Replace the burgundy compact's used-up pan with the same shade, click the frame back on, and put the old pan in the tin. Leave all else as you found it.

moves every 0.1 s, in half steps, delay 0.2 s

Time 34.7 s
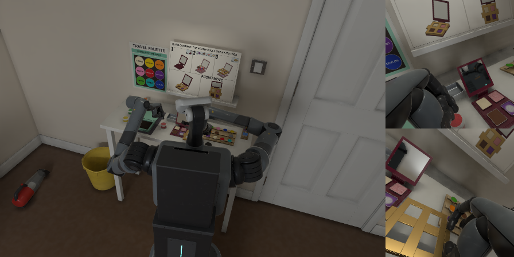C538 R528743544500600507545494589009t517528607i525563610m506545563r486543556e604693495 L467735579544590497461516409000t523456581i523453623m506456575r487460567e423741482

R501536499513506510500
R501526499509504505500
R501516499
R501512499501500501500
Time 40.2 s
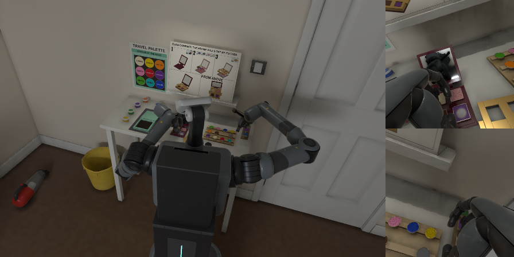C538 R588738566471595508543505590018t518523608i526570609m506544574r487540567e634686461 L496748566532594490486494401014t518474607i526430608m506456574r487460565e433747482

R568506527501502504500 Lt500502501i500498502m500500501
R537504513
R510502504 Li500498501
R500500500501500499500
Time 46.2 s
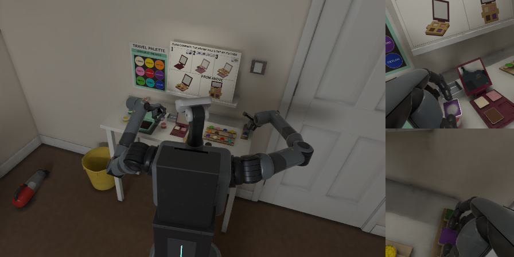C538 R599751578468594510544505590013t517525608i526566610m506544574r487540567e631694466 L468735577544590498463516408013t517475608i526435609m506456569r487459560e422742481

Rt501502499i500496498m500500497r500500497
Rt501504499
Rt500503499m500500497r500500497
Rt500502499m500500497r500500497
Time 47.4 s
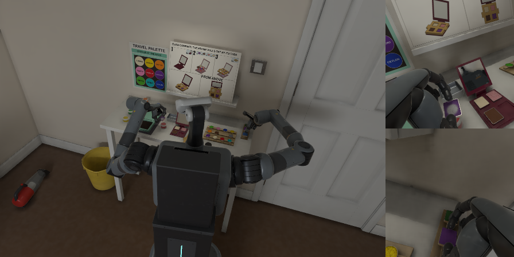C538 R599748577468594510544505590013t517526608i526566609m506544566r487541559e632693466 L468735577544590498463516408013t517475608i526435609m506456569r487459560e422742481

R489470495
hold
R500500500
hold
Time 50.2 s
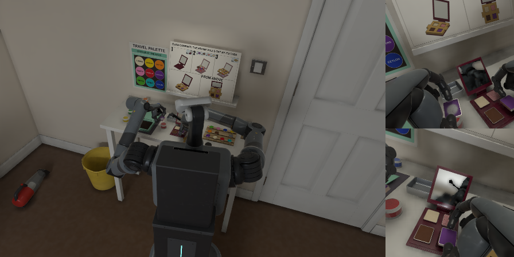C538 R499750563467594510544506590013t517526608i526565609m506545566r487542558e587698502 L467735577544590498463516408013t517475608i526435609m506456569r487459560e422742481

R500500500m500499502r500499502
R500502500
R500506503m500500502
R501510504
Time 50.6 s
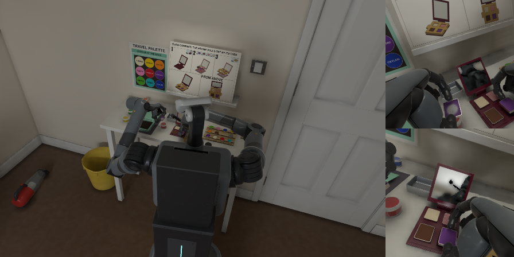C538 R499750563467594510544506590013t518526608i526566609m506544567r487541560e587698502 L468735577544590498463516408013t517475608i526435609m506456569r487459560e422742481

R500512503e499510499
R501508501e499510499
R500506500e497504500
R500506500e497504500
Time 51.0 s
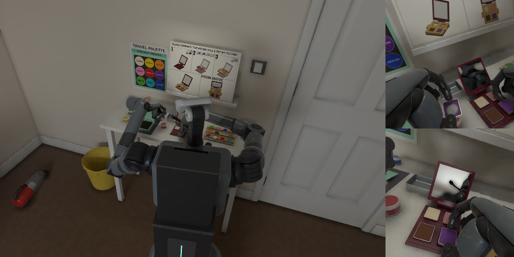C538 R499752564467594510544506590013t518526608i526566609m506544568r487541560e587700502 L468735577544590498463516408013t517475608i526435609m506456569r487459560e422742481

hold
hold
Ri500498499
Rt500501500i500500501
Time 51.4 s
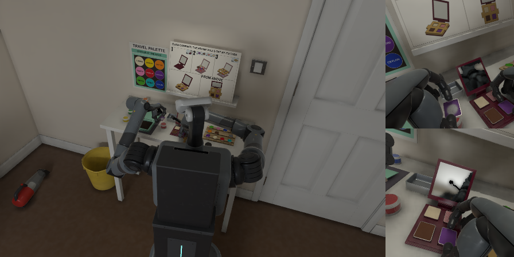C538 R499753564467594510544506590013t518526608i526566609m506544569r487541560e587700502 L468735577544590498463516408013t517475608i526435609m506456569r487459560e422742481

Rt500499500i500501500
R500502500t500498500i500502500
hold
Rt500499500
R500496500i500502501
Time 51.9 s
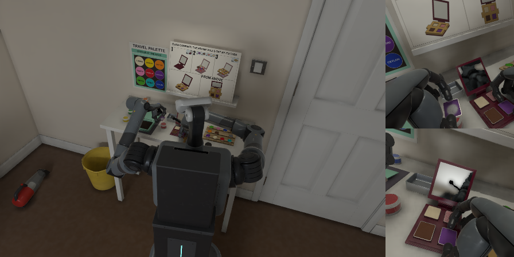C538 R499753564467594510544506590015t518524608i526566609m506544569r487541560e587700502 L468735577544590498463516408013t517475608i526435609m506456569r487459560e422742481

R500488500i500502501
R506480497i500502500m500500501r500500501
R515476490m500500503r500499503
R531472480i500500499m500500505r500499505
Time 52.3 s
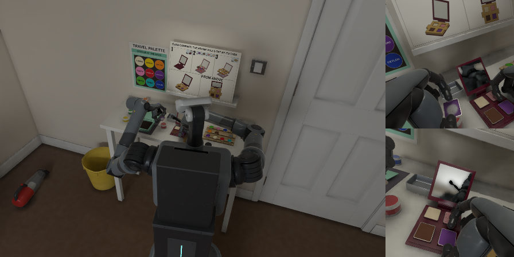C538 R499751563467594510544506590016t518524608i526568610m506544569r487541560e587699502 L468735577544590498463516408013t517475608i526435609m506456569r487459560e422742481

R547466468t500501500
R559470459498502493500t500499500i500501500m500500503r500500503
R563482455498504482500r500500502
R561496454497506472500m500500501
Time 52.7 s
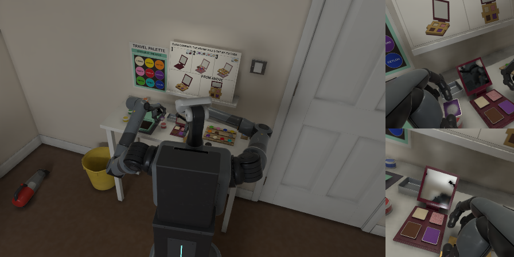C538 R509744557469594510544505589016t518524608i526569609m506544574r487540565e597695499 L468735577544590498463516408013t517475608i526435609m506456569r487459560e422742481

R561508454494508466500
R559512454495508465500e508488497
R556512457497506466500e508490497
R542512468497506475500
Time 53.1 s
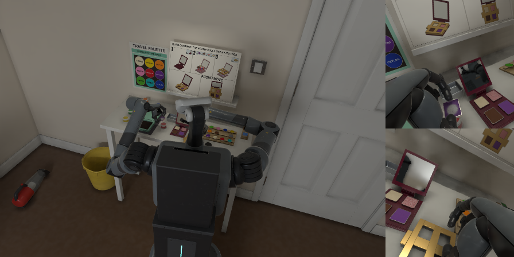C538 R524745547491599510549496587017t518523608i526570609m506544574r487540567e602691497 L468735577544590498463516408013t517475608i526435609m506456569r487459560e422742481

R520506485
hold
R500500500499500499500
hold
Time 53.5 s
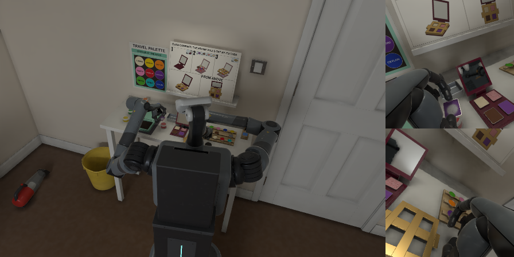C538 R530747543503600509551491586017t518523608i526570609m506544574r487540567e602690497 L468735577544590498463516408013t517475608i526435609m506456569r487459560e422742481

R500506500
R499516501499500499500
R497524500
R496524501
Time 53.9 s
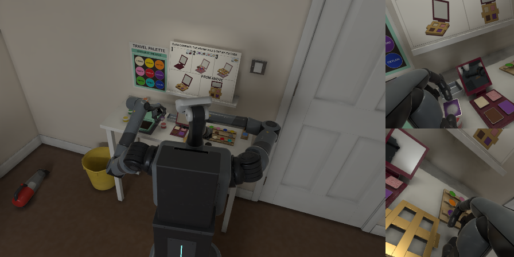C538 R530748543503600508550491586017t518523608i526570609m506544574r487540567e602690497 L468735577544590498463516408013t517475608i526435609m506456569r487459560e422742481

R496520501
R497514500
R497508500
R496506501
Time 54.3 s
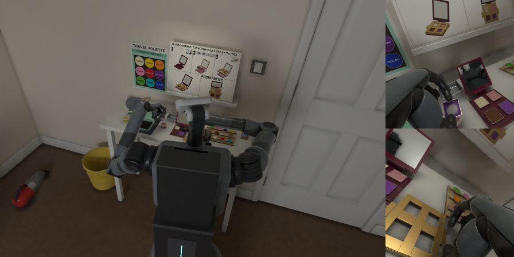C538 R529753543504600508550492586017t518523608i526570609m506544574r487540567e601692498 L468735577544590498463516408013t517475608i526435609m506456569r487459560e422742481

R497506503
hold
hold
Rt500503500i500497500
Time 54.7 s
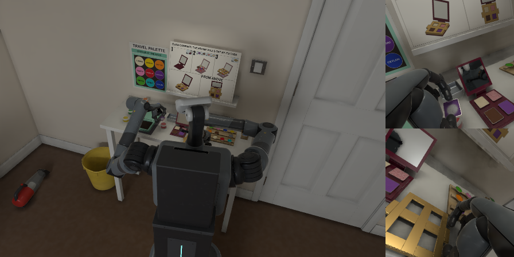C538 R528754544504600508550492586017t518523608i526570609m506544574r487540567e600693498 L468735577544590498463516408013t517475608i526435609m506456569r487459560e422742481

Rt500505500i500495500
Ri500495500
Ri500495500
Ri500499500
Rt500501499i500496498m500500499r500500499
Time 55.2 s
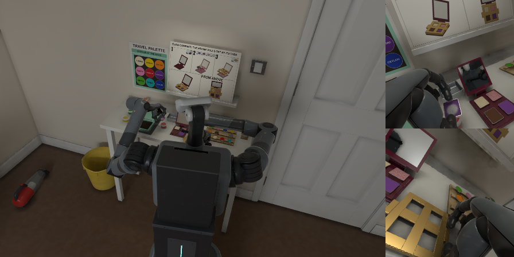C538 R528754544504600508550492586011t518527608i526565609m506544574r487540567e600693498 L468735577544590498463516408013t517475608i526435609m506456569r487459560e422742481

Rm500500498r500500498
Rt500503498i500495498
Rm500500498r500500498
hold
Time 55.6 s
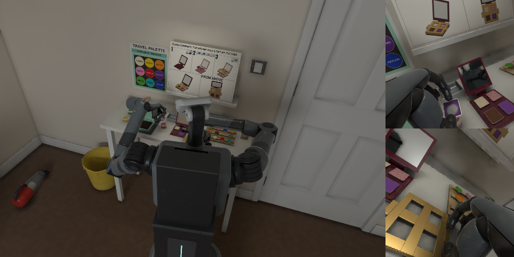C538 R528754544504600508550492586010t517527607i525563608m506544573r487540565e600693498 L468735577544590498463516408013t517475608i526435609m506456569r487459560e422742481

Rt501504499i500495499m500500498r500500498
Ri500494498
Rt501505498m500500498
hold
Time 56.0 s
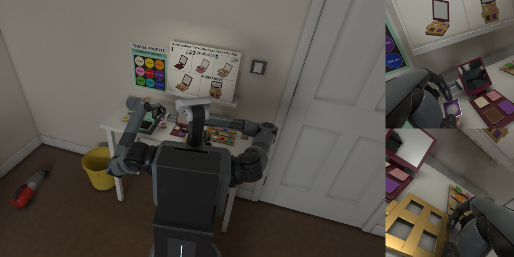C538 R528754544504600508550491586010t517527608i525563609m506544571r487540563e600693498 L468735577544590498463516408013t517475608i526435609m506456569r487459560e422742481

R500496500t501507497i500493497r500501499
R501492499
R501488499t501509497i499491496m500500499r500501498
R500486500
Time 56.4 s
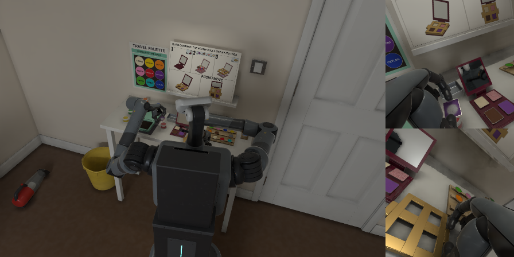C538 R528753543504600508550492586010t517527608i525564609m506544570r487541562e600692498 L468735577544590498463516408013t517475608i526435609m506456569r487459560e422742481

R499480501t501510496i499489495m500500498
R496472504
R494464506t502511496i499488494r500500499
R494462506
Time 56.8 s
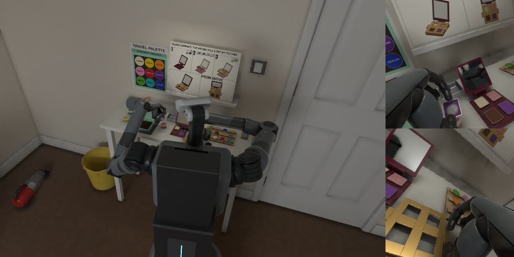C538 R528749544503600508550491586009t516528607i525563610m506544568r487542561e600690498 L468735577544590498463516408013t517475608i526435609m506456569r487459560e422742481

R497476506t503512496i499487493m500500499r500500499
R500492503
R500500500t504513495i499486492m500500498r500501499
hold
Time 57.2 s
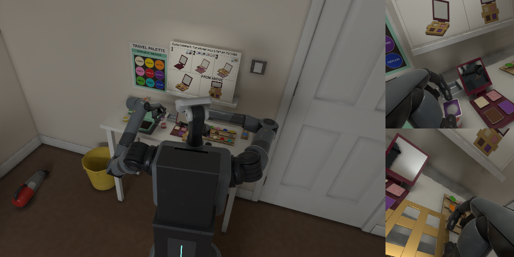C538 R527743545504600508550492586009t516528608i525563610m506544567r487542559e600688498 L468735577544590498463516408013t517475608i526435609m506456569r487459560e422742481

R497500503t504515494i499485491r500501499
R485500519501500501500
R471500539504500504500i499484490m500501499r500500499
R457500556507500507500t504516493i499483490r500500499
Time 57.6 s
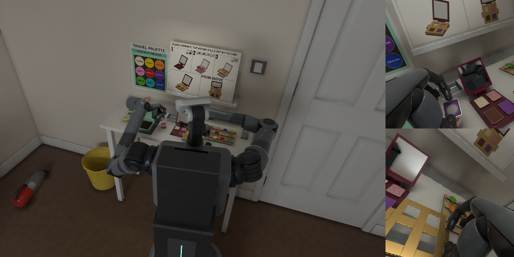C538 R526743546503600508551491586009t516528608i525563610m506544566r487543559e599688499 L468735577544590498463516408013t517475608i526435609m506456569r487459560e422742481

R452502565510500507500
R450506563511500508500
R453512557511500508500e458522512
R461522540
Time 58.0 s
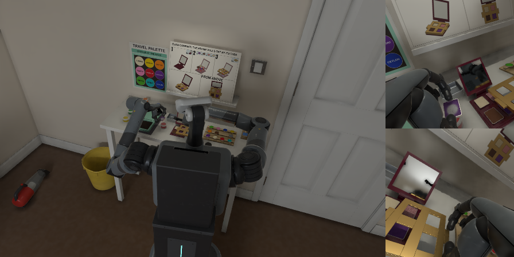C538 R515744560498599514551489585009t517528607i525563610m506545565r486543558e588689503 L468735577544590498463516408013t517475608i526435609m506456569r487459560e422742481

R471530522
R483522509
hold
hold
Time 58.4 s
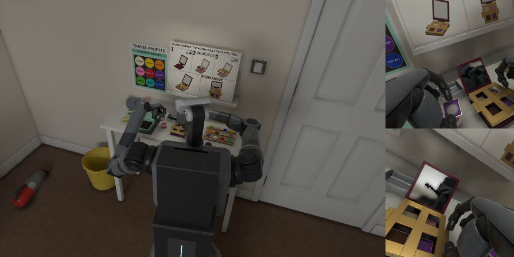C538 R508749566496599516552488585009t517528607i525563610m506545565r486543558e581693505 L467735577544590498463516408013t517475608i526435609m506456569r487459560e422742481

hold
R500502500503496500500
R503506500504494499500
R503506500503496500500
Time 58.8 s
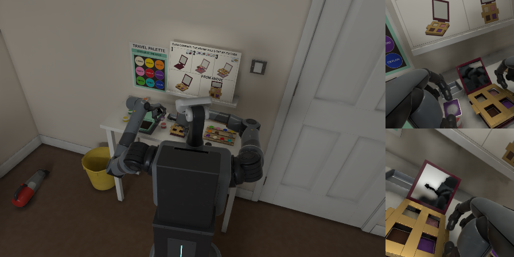C538 R508749566496598518550487585009t517528607i525563610m506545565r486543558e581693504 L468735577544590498463516408013t517475608i526435609m506456569r487459560e422742481

R500504500i499482489m500500499r500500499
R500504500
R500506500
R500506500
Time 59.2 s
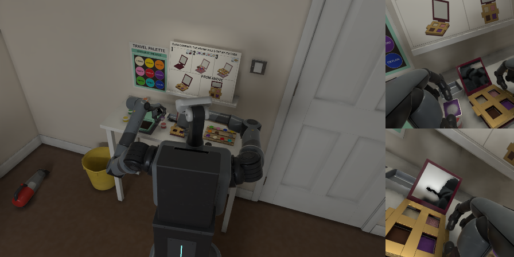C538 R509751566496598519549486586009t517528607i525563610m506545564r486543557e582694504 L468735577544590498463516408013t517475608i526435609m506456569r487459560e422742481

R500506500
hold
hold
hold
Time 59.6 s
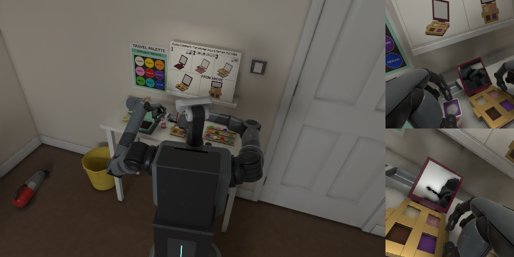C538 R509752566496598519549486586009t517528607i525563610m506545564r486543557e582694504 L468735577544590498463516408013t517475608i526435609m506456569r487459560e422742481

Rt502508497i499490495
Rt499500500i500499500
Rt500499500i500501500
Rt500498500i500502500
Rt500497500i500503500
Ri500502500
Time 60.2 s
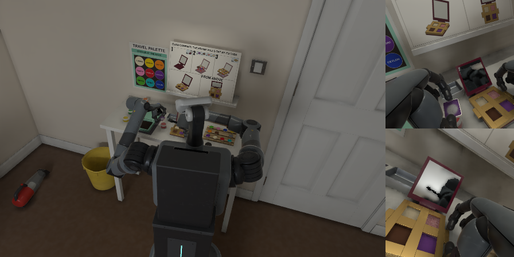C538 R509752566496598519549486586010t516527608i525564610m506545564r486543557e582694504 L468735577544590498463516408013t517475608i526435609m506456569r487459560e422742481

Rt500499500i500503499m500499503r500499502
Rt501501500i500501499m500499506r500499505
R501494499m500498507r500499505
R506484497m500500506r500499506
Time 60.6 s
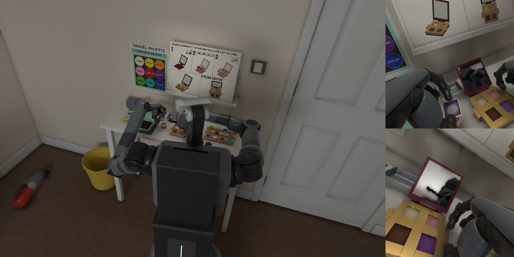C538 R509752566496598519549486586014t516525608i526567610m506544565r487542558e582694504 L468735577544590498463516408013t517475608i526435609m506456569r487459560e422742481

R506478497501496501500m500500505r500499505
R500480497504488504500r500499504
R494482500507480507500m500500502
R489484503509474508500r500500501
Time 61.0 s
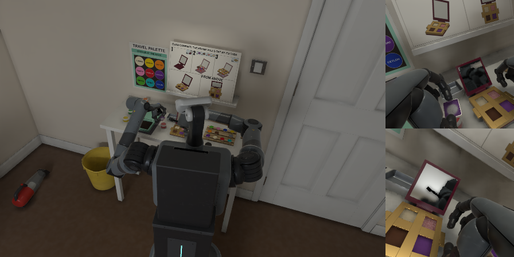C538 R509749566494598520547485587012t517526608i526567610m506543573r487541565e585692504 L468735577544590498463516408013t517475608i526435609m506456569r487459560e422742481

R486484503510470510500
R486486503512468511500m500500501
R486486503512468511500
R486486503512468511500
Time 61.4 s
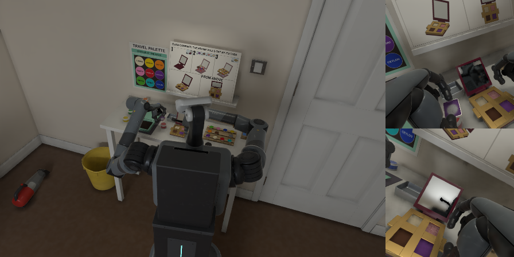C538 R506745567483596524529481594012t517526607i526567610m506543574r487540566e592692501 L468735577544590498463516408013t517475608i526435609m506456569r487459560e422742481

R486484503510468513500
R486486503510468513500
R486486503512470511500
R486486503512470511500
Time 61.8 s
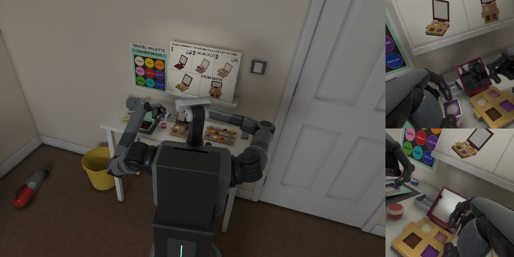C538 R502741567469591526507475597012t517526607i526567610m506543575r487540566e600692498 L468735577544590498463516408013t517475608i526435609m506456569r487459560e422742481

R490490504509476508500
hold
R500500500
hold
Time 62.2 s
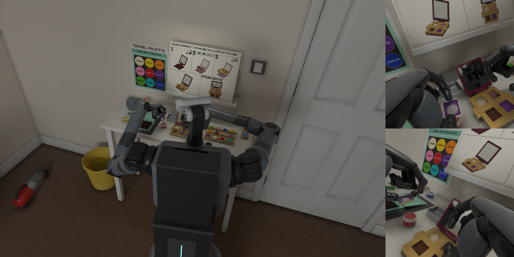C538 R499739568458587525491468594012t517526607i526567610m506543575r487540566e603692496 L468735577544590498463516408013t517475608i526435609m506456569r487459560e422742481

hold
Rt504502501i500503501m500500501
Rt525515503i501517508m500500514r500499507
Rt543533496i505550504m500529544r500508533
Rt545550482i507566489m500581543r497549552
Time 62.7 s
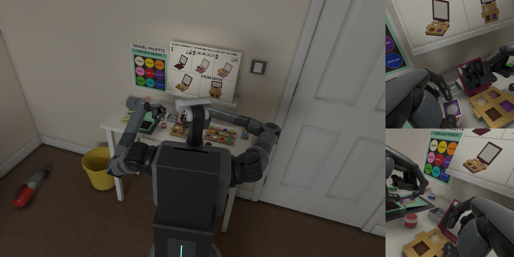C538 R499739568458587525491468594012t520527608i526568610m506543576r487540566e603692496 L468735577544590498463516408013t517475608i526435609m506456569r487459560e422742481

Rt523557468i505551483m500601514r492593531
Rt497549468i503525485m500577486r492591500
Ri501509492
Rt490511494i500500501m500507494
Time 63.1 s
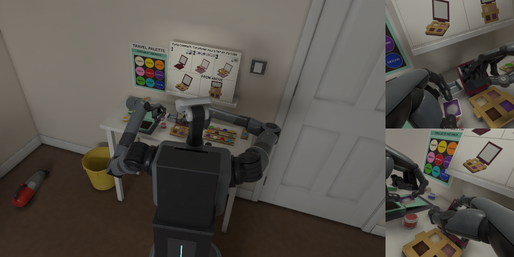C538 R499739568458587525491468594033t571583587i532635604m506630619r482607620e603692496 L468735577544590498463516408013t517475608i526435609m506456569r487459560e422742481

Rt497494506i497478517m500479513r500497503
Rt495479512i494446528m500432515r504456518
Rt486465512i492426522m500405483r508413499
Rt473456504i493431507m500424456r507413462
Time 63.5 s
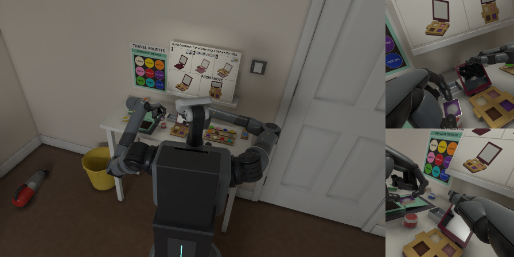C538 R499739568458587525491468594015t559599578i531627611m506634616r479635606e603692496 L468735577544590498463516408013t517475608i526435609m506456569r487459560e422742481

Rt470461496m500464455r504448448
Rt479477495i498481496
Rt488489494i500496499m500499492
Rt491497495r500500496
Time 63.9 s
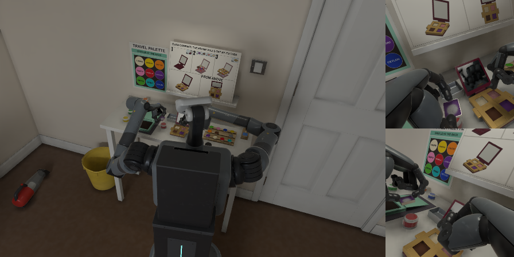C538 R499739568458587525491468594000t535552588i523545623m506544579r487541574e603692496 L468735577544590498463516408013t517475608i526435609m506456569r487459560e422742481

R497508503t491496496
R493520507t492498494r500500499
R492528509t492498495
R490528510t492498496
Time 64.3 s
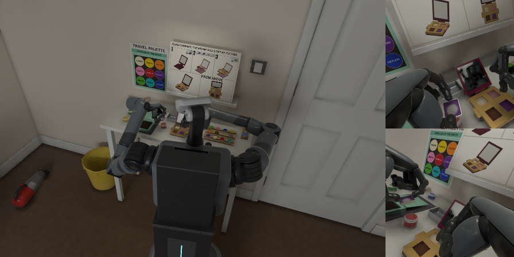C538 R499740569458587525491468594000t534548587i523539620m506544575r487541567e602693497 L468735577544590498463516408013t517475608i526435609m506456569r487459560e422742481

R492526511t492498494
R493522507t492498495
R496516504
R499510501
